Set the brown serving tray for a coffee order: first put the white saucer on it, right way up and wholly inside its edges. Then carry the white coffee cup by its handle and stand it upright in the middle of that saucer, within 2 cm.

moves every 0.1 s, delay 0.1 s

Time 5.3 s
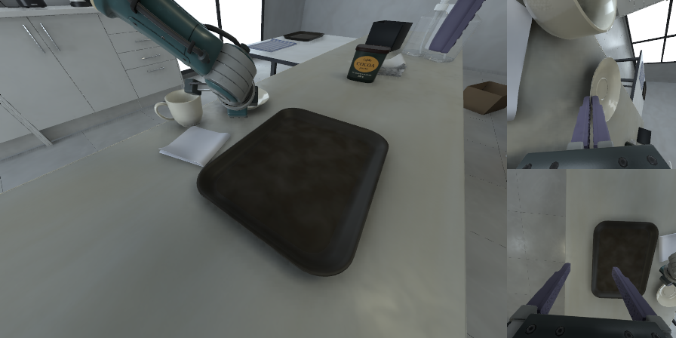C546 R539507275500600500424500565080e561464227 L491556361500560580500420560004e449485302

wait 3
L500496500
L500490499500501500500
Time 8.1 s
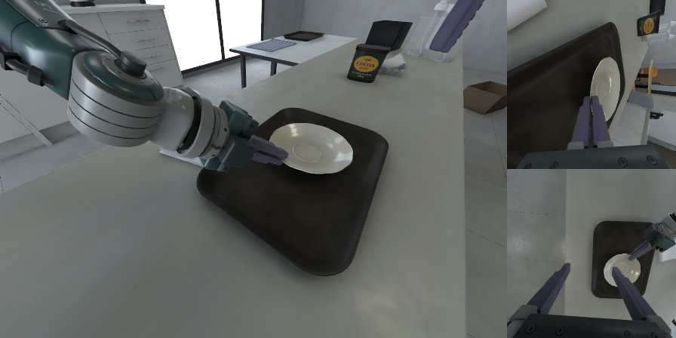C546 R539507275500600500424500565080e561464227 L512553306569561539553421530004e430483300

L500505500500500500512
hold
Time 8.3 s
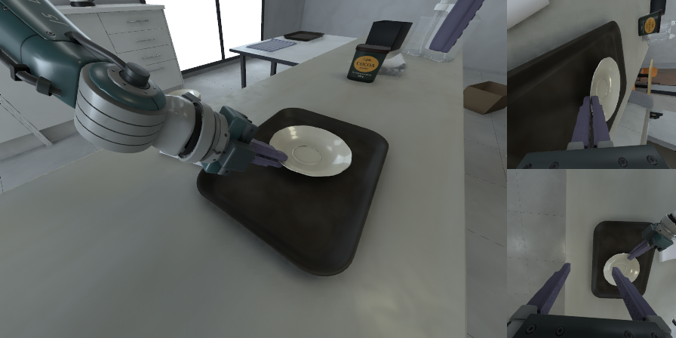C546 R539507275500600500424500565080e561464227 L512555306570561538553421530004e430484300

hold
hold
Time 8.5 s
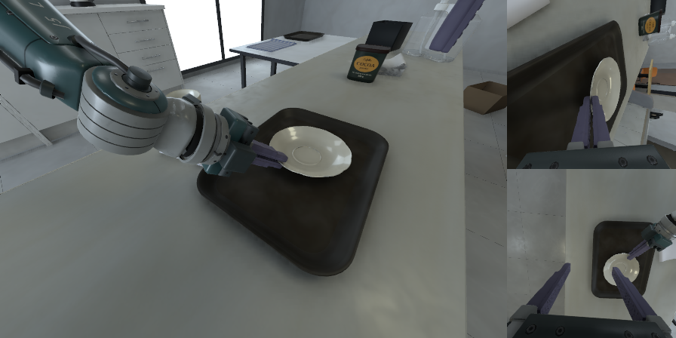C546 R539507275500600500424500565080e561464227 L512555306570561538553420530004e431484300

hold
hold
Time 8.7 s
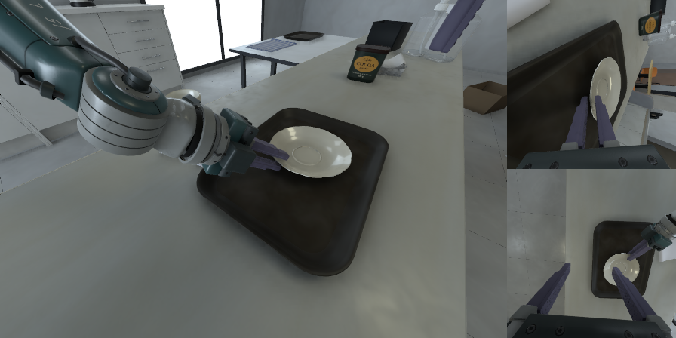C546 R539507275500600500424500565080e561464227 L512555306570561539553420530016e431484300

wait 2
L498498499
L494494497
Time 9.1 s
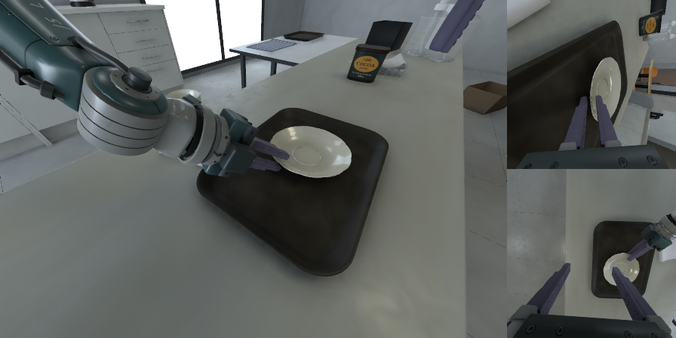C546 R539507275500600500424500565080e561464227 L512555306570561538553421530016e431484300

L487488494500499500500
L481482493499498500500
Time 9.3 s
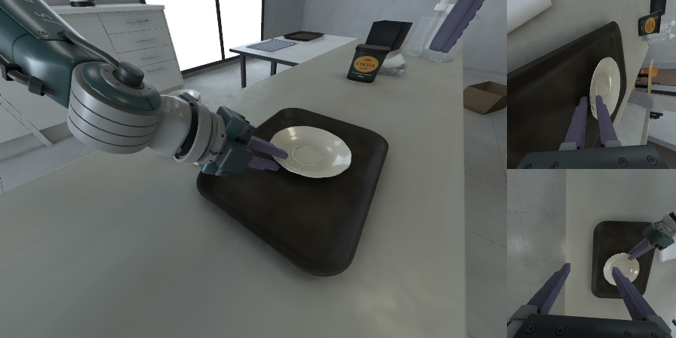C546 R539507275500600500424500565080e561464227 L511554305569561539553421530016e429484300

L474479499495493500500
L468479507491488500518
